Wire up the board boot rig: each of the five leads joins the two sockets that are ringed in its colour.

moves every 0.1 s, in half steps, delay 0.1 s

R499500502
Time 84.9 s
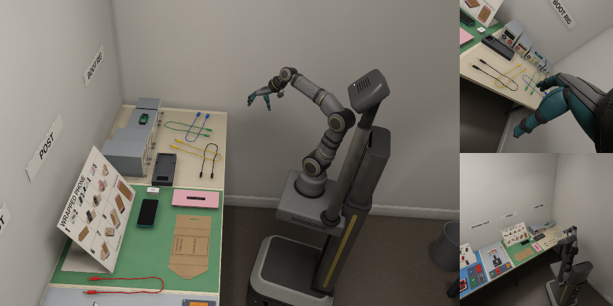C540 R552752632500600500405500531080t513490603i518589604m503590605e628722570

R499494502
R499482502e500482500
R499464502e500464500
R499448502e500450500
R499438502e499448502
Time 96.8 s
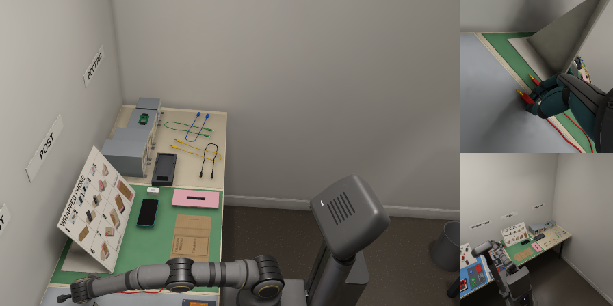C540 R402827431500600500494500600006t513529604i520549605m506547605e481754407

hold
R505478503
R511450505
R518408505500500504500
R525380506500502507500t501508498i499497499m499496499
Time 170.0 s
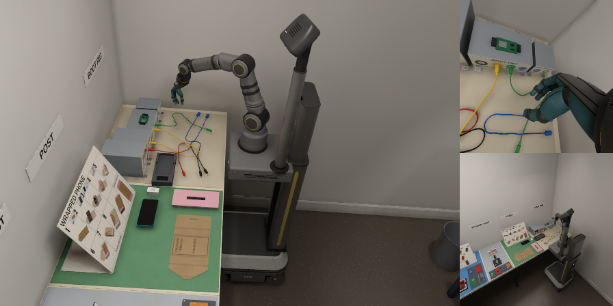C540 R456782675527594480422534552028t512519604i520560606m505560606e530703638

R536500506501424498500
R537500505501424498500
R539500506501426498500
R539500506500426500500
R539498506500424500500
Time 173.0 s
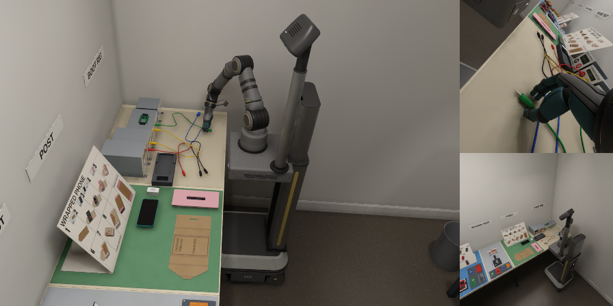C540 R492827681500600500465500407028t512519604i520560606m505560605e529719668

hold
Ri499500500
hold
Rt501503500i500497500m500497500
Rt500505500i500495500m500495500
R499504502
Rt500504500i500494500m500495500
Rt500504500i500494500m500495500
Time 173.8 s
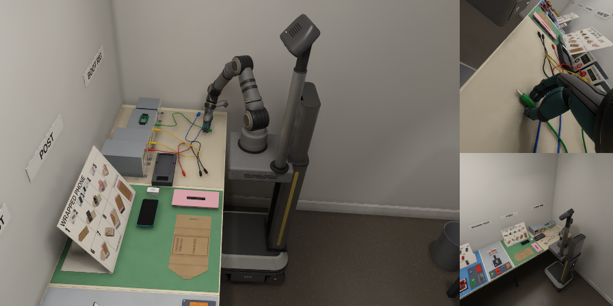C540 R492827681500600500465500407021t512523604i520558606m505555605e529719668

Ri500493499m500495500
Rt500503500i500492499m500495500
Rt500504500i499493499m500495500
Ri499494500m500495500
Rt500499500i500498500m500495500
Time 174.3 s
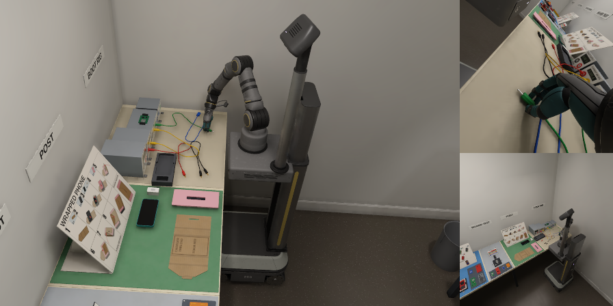C540 R492827681500600500464500407009t513527604i520550605m505548605e529719668

Rt500502499i500499499m500499499
Rt501508498i499497499m500498499
Rt501513496i499495498m500497498
Rt501513496i499494498m500496497
Rm500495497
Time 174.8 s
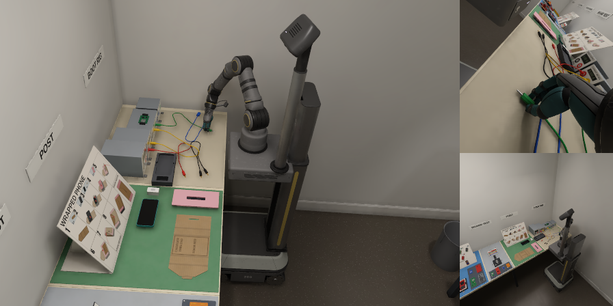C540 R492827681500600500464500407006t513528604i520549605m505546605e529719668

hold
hold
R496480502505506496500
R492452505510512495500
R486410503517518492500
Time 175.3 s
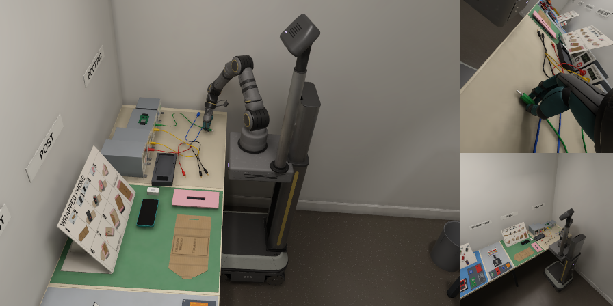C540 R491822682502600504460504408006t513529604i520549605m506546605e530717666

R483382504522522488500
R480360506527528484500
R477348509529532480500
R473352513527542479500
R466366516522552481500
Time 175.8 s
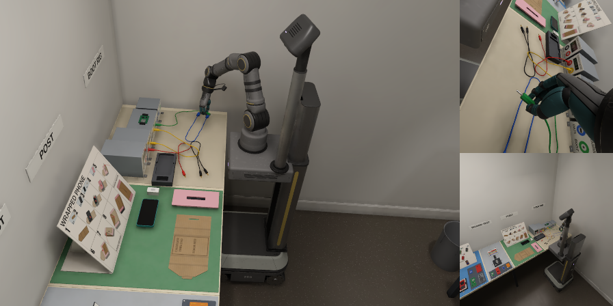C540 R487794684516597520444526421006t513529604i520549605m506546605e536704645

R460410522512564484500
R457452527504572490500
R455486531499576494500
R455498533498578499500
R456502532498578499500
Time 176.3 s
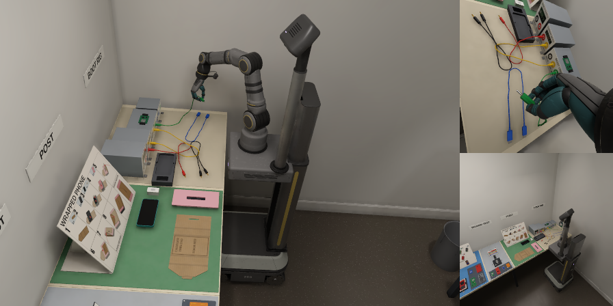C540 R479782689533594511415535461006t513529604i520549605m506547605e535704643

R457500530497578501500
R457500530497578501500
R459500531497578501500
R459502531497578501500
R459500531497578501500
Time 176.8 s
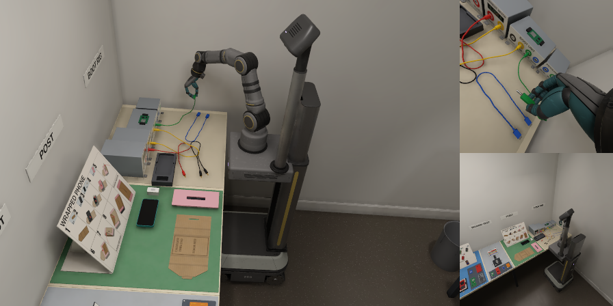C540 R469782696532594486409535521006t513529604i520549605m506547605e531706646

R459500531499578502500
R457500530499578502500
R460500529499578502500
R460500529499578502500
R461500528498578503500
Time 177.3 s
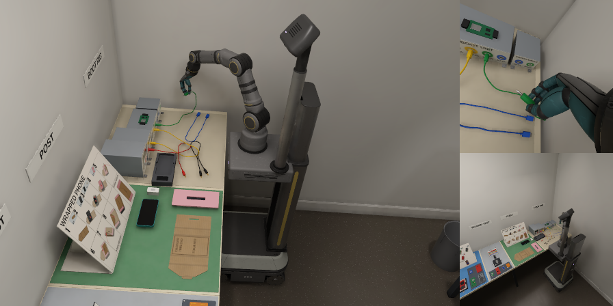C540 R459782702518593469436535569006t513529604i520549605m506547605e524708647

R461502528500578504500
R461512528504576505500
R461532528510574506500
R461574525521566508500
R462612523534554510500
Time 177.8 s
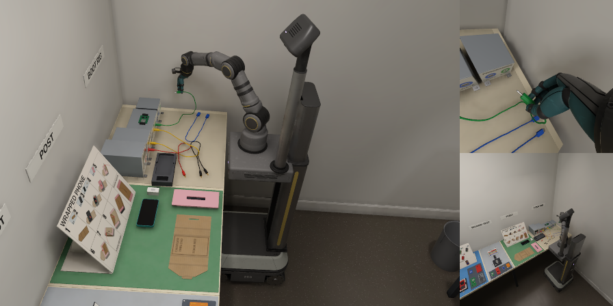C540 R451788708497595470477529593006t513529604i520549605m506547605e515713646

R466632516540540508500
R471628512541530507500
R479604508533522504500t502511497i498494498
R484576507524516503500
R491544504515508502500
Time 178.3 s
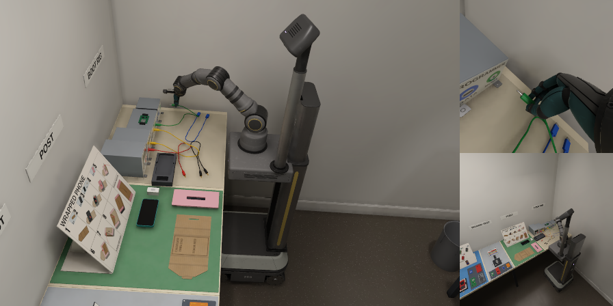C540 R444814711488599498500502600006t513529604i520549605m506546605e499725637

hold
hold
hold
hold
hold
R485502502501504491500
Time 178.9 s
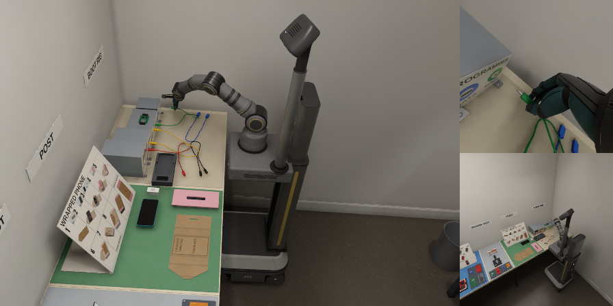C540 R444815712488599500501500600006t513529604i520549605m506546605e497728636

R470502502501506484500
R456504503499508478500
R454506502499508478500
R460504500499506483500
R467502500499504487500
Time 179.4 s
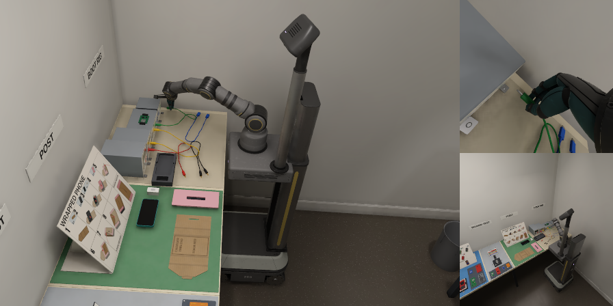C540 R436816712503600500506500600006t513529604i520549605m506546605e491738639

R474500500
R478502501
R481502500
R484500499
R490500501
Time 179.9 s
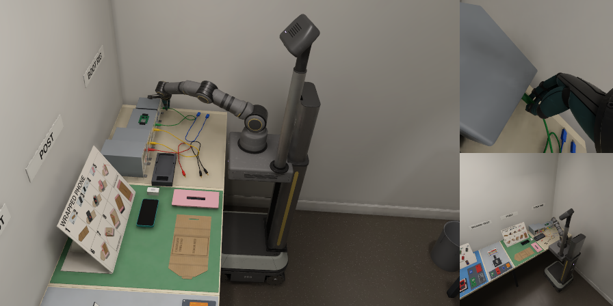C540 R432817712505600500507500600006t513529604i520549605m506546605e490744641

R493498500
hold
hold
R510498499
R526498500501498506500
R547496501501494513500
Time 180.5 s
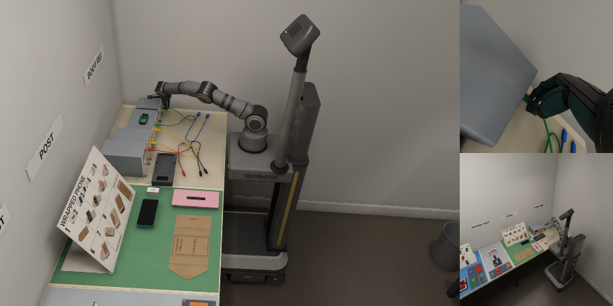C540 R433817712504600500507500600006t513529604i520549605m506546605e490742640

R559492500501492522500t500508498i500495499m499497500
R560492498501492524500m499497499
R552494497501494522500t500510497i499494498m500496498
R533498497499496513500t501511496m500495497
Rm500495498
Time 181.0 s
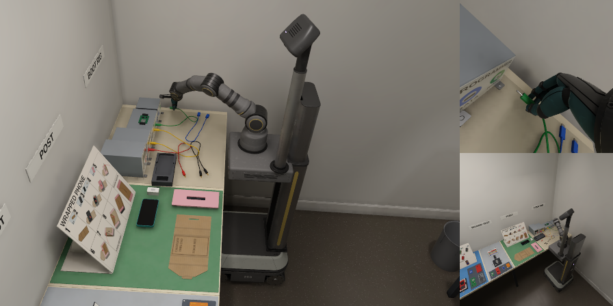C540 R444815712489599500501500600006t512529604i520549605m505547605e496728636

hold
hold
hold
R477500502501502491500
R456502503502506482500
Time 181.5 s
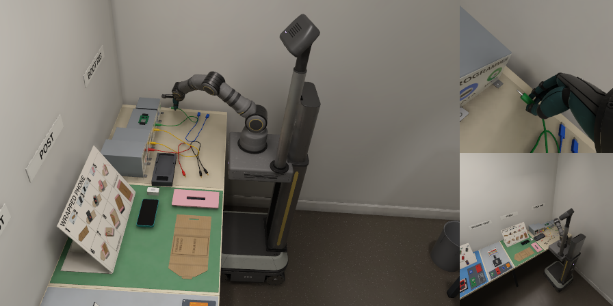C540 R442815712491600500502500600006t513529604i520549605m505547605e496729636

R442504501499506478500
R446504499500506481500
R458502499499504487500
R469502500
R477500499
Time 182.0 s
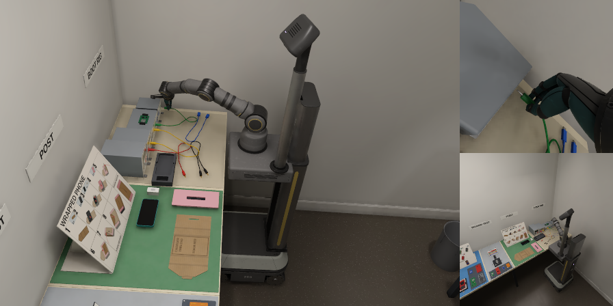C540 R433816712502600500506500600006t513529604i520549605m505547605e490740640

R481500500
R486500500
hold
hold
hold
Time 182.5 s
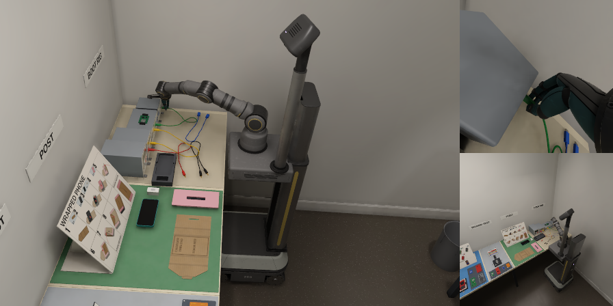C540 R431816712502600500506500600006t512529604i520549605m505547606e490743641

R493500500t503513496i499493498m499493497
R488500500t503514495i499492497m499492496
R487500499t503515495
R484498499m500493496
R485498498
R483498497
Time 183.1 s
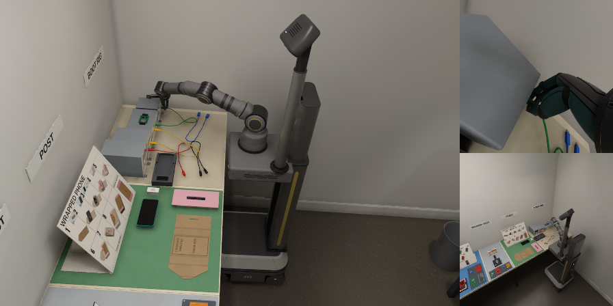C540 R429816712503600500506500600006t511529604i520548605m505546605e489745642

R480500494
R477500495
R475498494
R477498495
hold
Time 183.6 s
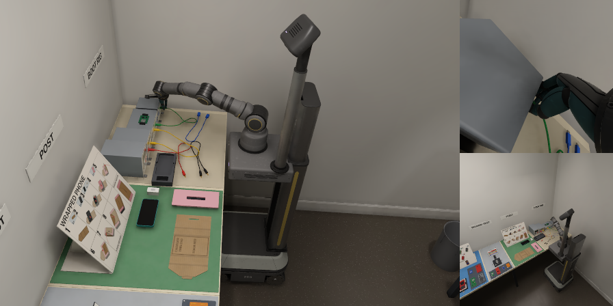C540 R428816712503600500506500600006t510529604i520548605m505547605e489747643

R483498494
R489498495
R497498498
R501498498
R504498498
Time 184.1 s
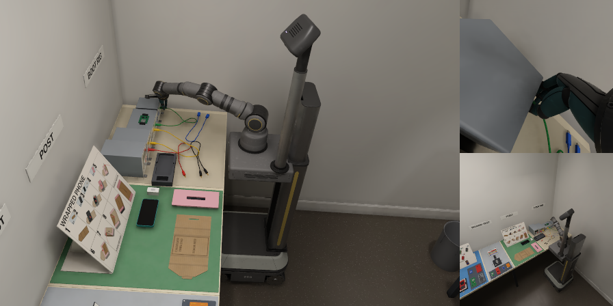C540 R428816712503600500506500600006t511530604i521549605m505547605e489746642

R503498499
Rt502514495m500492496
hold
Rt501509497i498494498m500494498
hold
Rt500507498i499495499m499496498
Rt500503499i500498499m500498499
Rt501500500i501500500m500501500
Rt500499500i500501500m500501500
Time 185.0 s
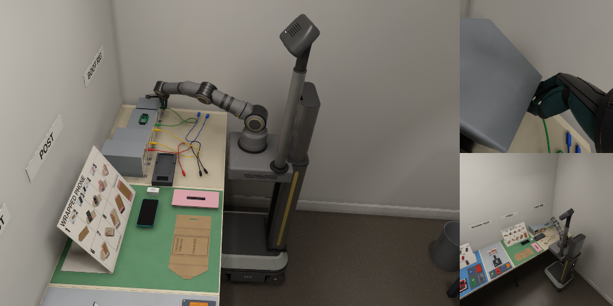C540 R428816712502600500505500600009t512528604i521551606m506549606e489745642

Rt500499500i500502500m500502500
Rt500498500i500503500m500503500
Rt500495500i500506500m500508500
Rt500492500i499508500m500511499
Rm500508499
Rt501496500
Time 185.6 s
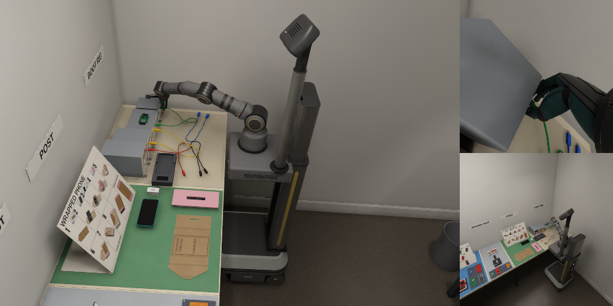C540 R428816712502600500505500600025t512521604i520558606m506559605e489745642

Rm500501500
hold
R503496499
R507484500
R514468500501500503500
R528454501502500508500
